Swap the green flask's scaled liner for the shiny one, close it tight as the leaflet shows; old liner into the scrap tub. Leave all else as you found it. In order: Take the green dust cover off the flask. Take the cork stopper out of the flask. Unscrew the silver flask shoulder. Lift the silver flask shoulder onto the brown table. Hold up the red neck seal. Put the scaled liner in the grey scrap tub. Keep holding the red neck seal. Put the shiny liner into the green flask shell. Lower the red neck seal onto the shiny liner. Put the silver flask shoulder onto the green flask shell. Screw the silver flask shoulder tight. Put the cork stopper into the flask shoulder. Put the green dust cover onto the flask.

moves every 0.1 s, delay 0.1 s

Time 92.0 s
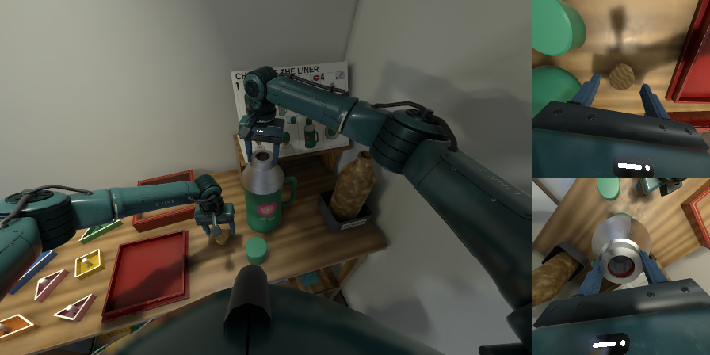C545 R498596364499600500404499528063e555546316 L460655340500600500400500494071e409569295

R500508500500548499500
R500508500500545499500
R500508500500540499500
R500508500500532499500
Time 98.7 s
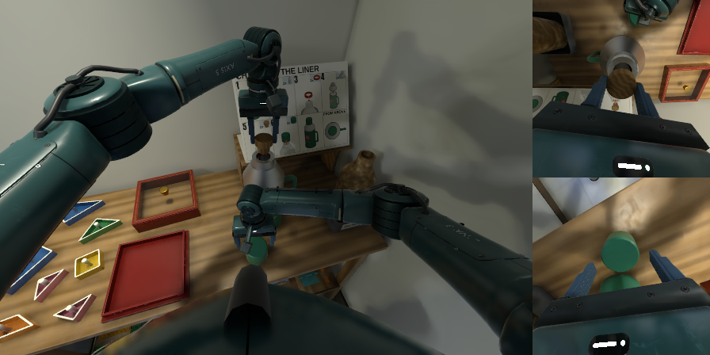C545 R492650327499600500400499494094e562578305 L497580365500600500400500494047e449532308

hold
R500501500
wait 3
L499509499
L498517499
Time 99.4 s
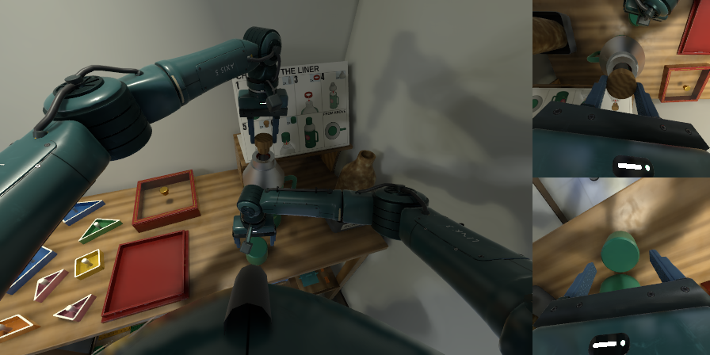C545 R492650327499600500400499494094e562578305 L497580365500600500400500494047e449532308

L498523499
L500522500
L501517500
L500511500
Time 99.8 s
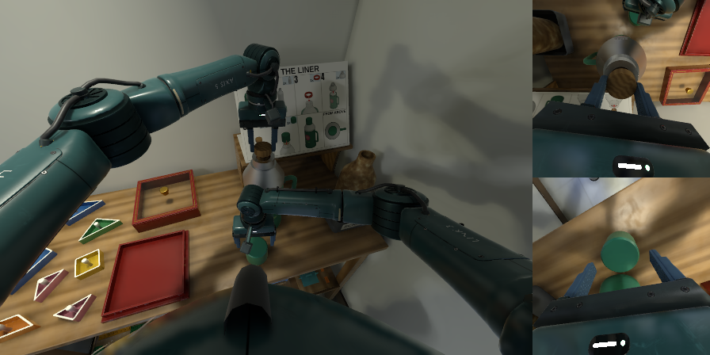C545 R492650327499600500400499494094e562578305 L497588365500600500400500494047e448536309

L500505500
hold
hold
R500509501 L499502500499500500517
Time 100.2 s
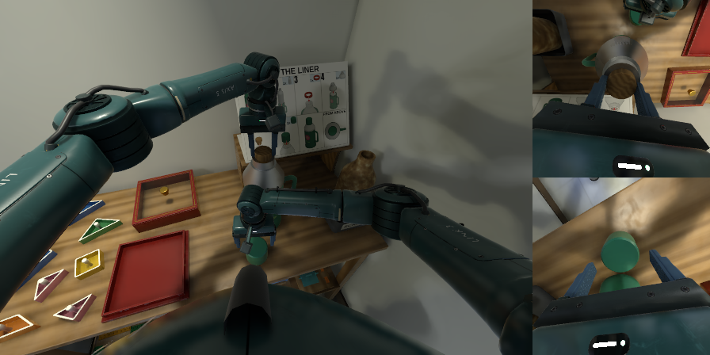C545 R492650327499600500400499494094e562578305 L497590365500600500400500494047e447537309

R500517501
R501525501
R500527501
R500525500e492507495
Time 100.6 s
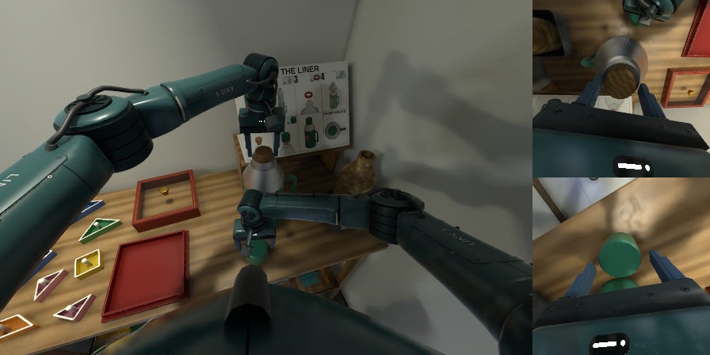C545 R492658327500600500400500494094e559582303 L497591365500600499400500494064e447538309

R500519500
R500510500
hold
hold
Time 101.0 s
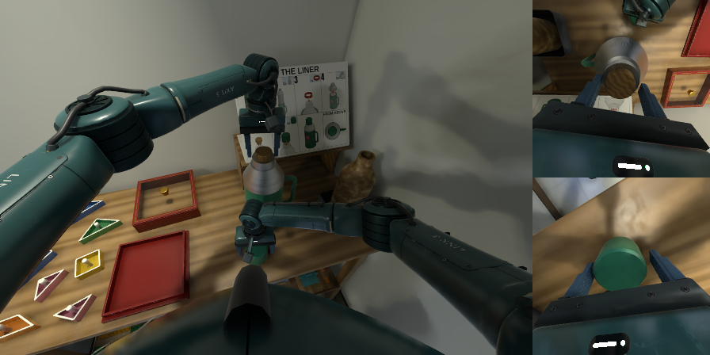C545 R492665327500600500400500494094e557583302 L497591365500600500400500494064e447538309

R500500500
R500500500500500500475
hold
hold
hold
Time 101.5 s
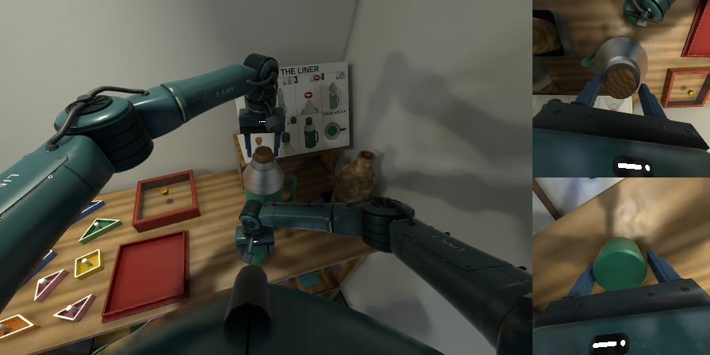C545 R492665327500600500400500494082e557583302 L497591365500600500400500494064e448538309

hold
hold
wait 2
R500496500 L500490500
R500490500 L498481500501499500500
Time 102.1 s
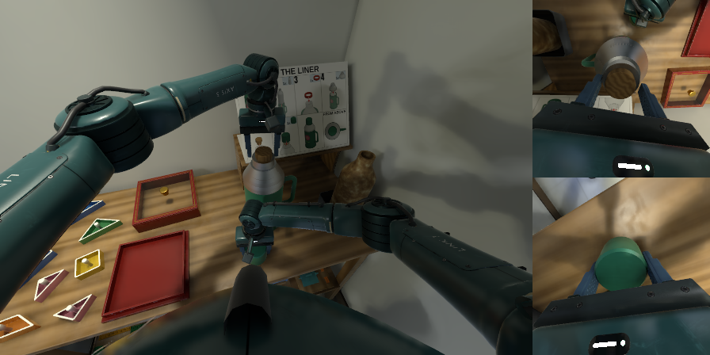C545 R492665327500600500400500494072e557583302 L497591365500600500400500494064e448538309

R501475501 L489476499502499500500
R500461500 L476479497503499501500
R500450501 L460485495504499501500
R500446501e511476513 L449490493506499501500
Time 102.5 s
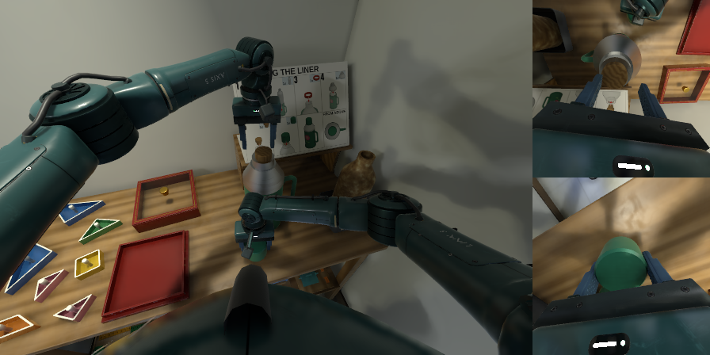C545 R492655328499600500400499494072e560580304 L492583365500600502400500493064e441533309

R501444502e509474513 L444496492506499500500
R500443503e506474512 L443499491506498500500
R501444504e504475510 L444501492505498501500
R501444504e502474510 L443502492505498501500
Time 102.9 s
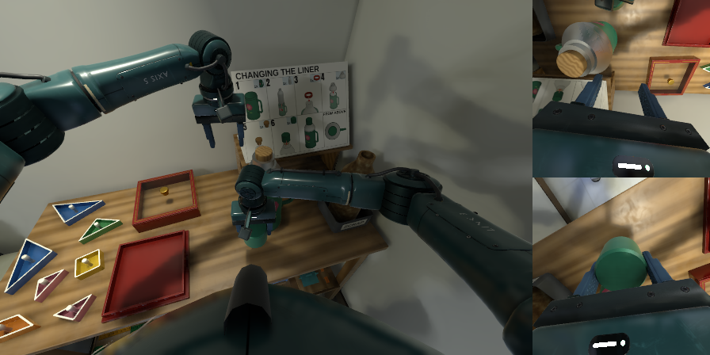C545 R492629328499600500400499493072e565567310 L467580361499599512400500491064e411533302

R501444505e501473509 L444503492505499501500
R501444506 L444504492505499500500
R501444508500501499500 L444504492506499501500
R502445510 L447505492505498501500
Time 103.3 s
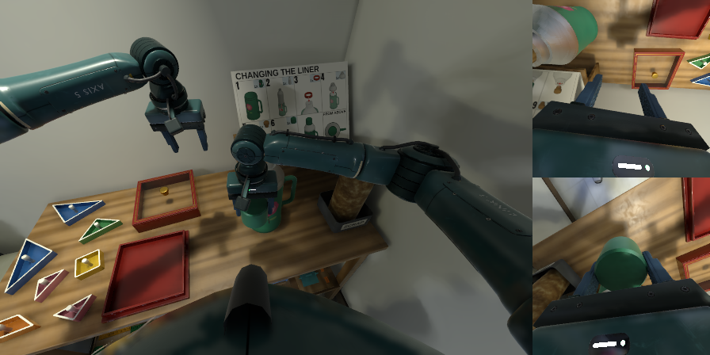C545 R493608330499600500400499493072e566559313 L447581358498598519401500490064e397534294

R502446513e496469506 L457504494504498501500
R502447515e498460505 L470503496503499500500
R503448519e498452503 L485501498
R504450524e495454501 L495500500
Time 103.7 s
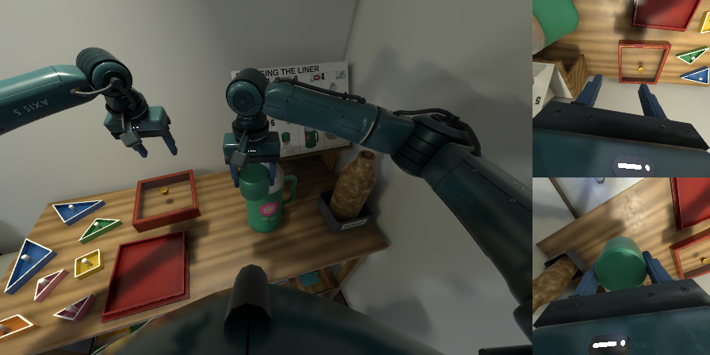C545 R494583336500600500400500494072e564540316 L428583355497597525401500488064e384536282

R506458533e492466499
R507470541
R508492546
R507509546
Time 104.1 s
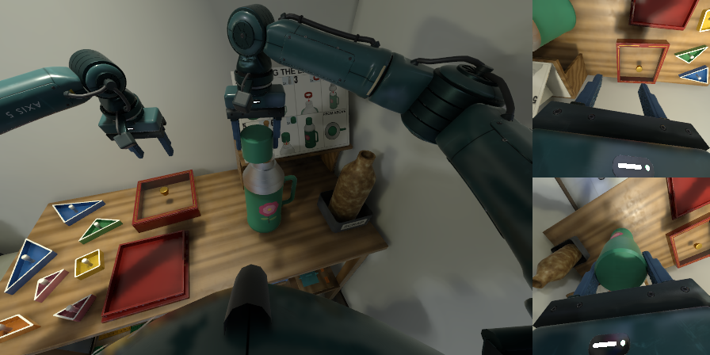C545 R496568348500600500400500494072e561530315 L427583355497597525401500488064e384536282

R506519536
R504519524
R502513512
hold
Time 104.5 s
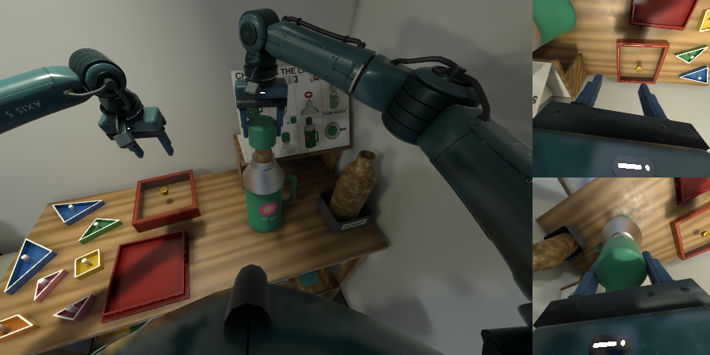C545 R498574363500600499400500494072e554532315 L427583355497597525401500488064e384536282

hold
hold
R501511500
R500521499
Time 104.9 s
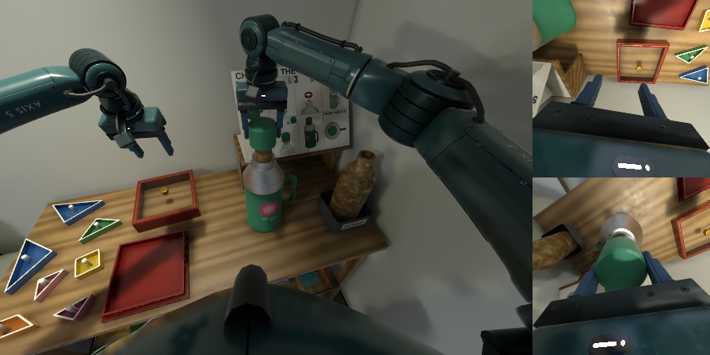C545 R498574364500600500400500494072e554532316 L427583355497597525401500488064e384536282

R500526499
R500523500
R500518500
R500512500
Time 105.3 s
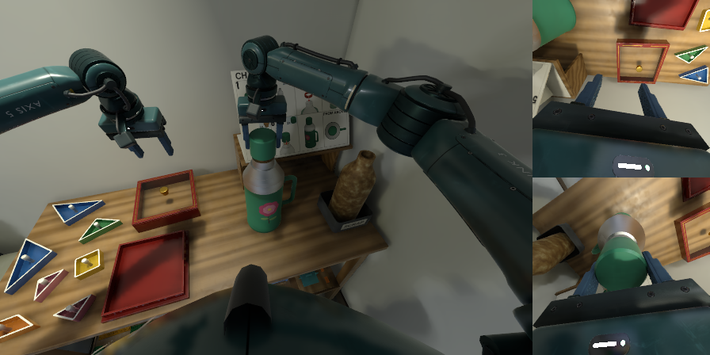C545 R499584364500600500400500494072e555538316 L427583355497597525401500488064e384536282

hold
R500502500
R500500500
hold
R500501500500500500490
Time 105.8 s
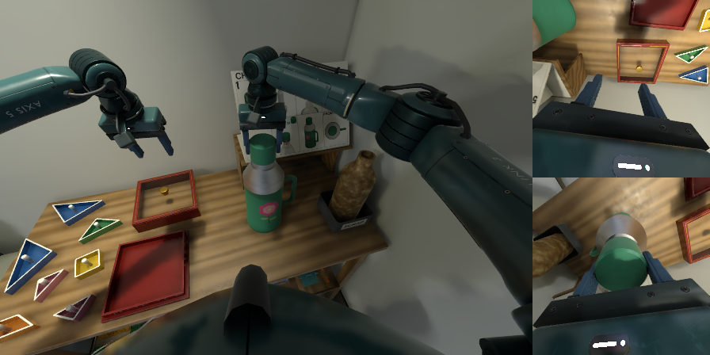C545 R498587364500600500400500494073e556539316 L427583355497597525401500488064e384536282

R500506500e501499500
R500512500
R500514500
R500514500
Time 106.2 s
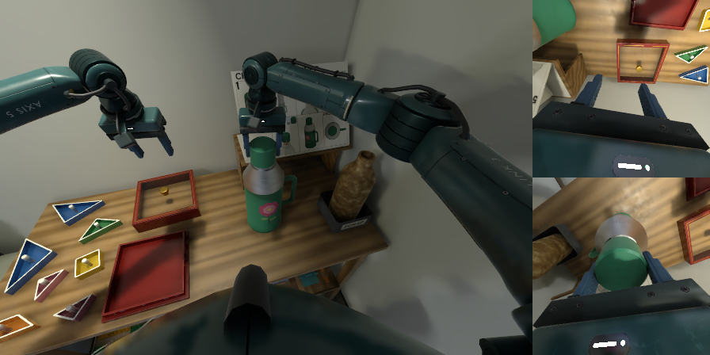C545 R498590364500600500400500494073e556540316 L427583355497597525401500488064e384536282

R500512500
R500512499
R500512500
R500511500
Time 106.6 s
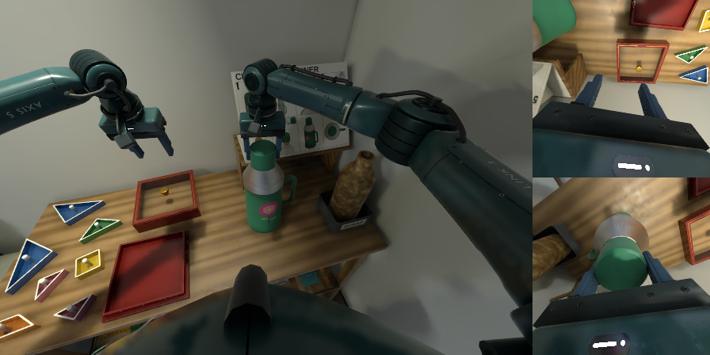C545 R498592364499600501400499494073e556542316 L427583355497597525401500488064e384536282

R500504499
R500498499
R500496499
hold
